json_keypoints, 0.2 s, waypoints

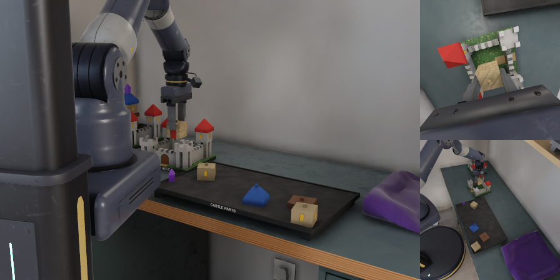R 631 7 859, 0 0 -100, -97 22 0, 45. Base. Camera -829 -439 1202, 94 22 -25, 23 -97 1
{"arm": {"points": [631.6, 7.3, 978.6, 663.0, -0.3, 858.6, 599.8, 14.1, 858.6]}, "base": [0.0, 0.0, 0.000]}

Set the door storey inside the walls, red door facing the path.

{"arm": {"points": [633.9, 9.5, 949.7, 661.0, 1.6, 829.8, 608.0, 15.6, 829.5]}, "base": [-0.1, 0.0, 0.000]}
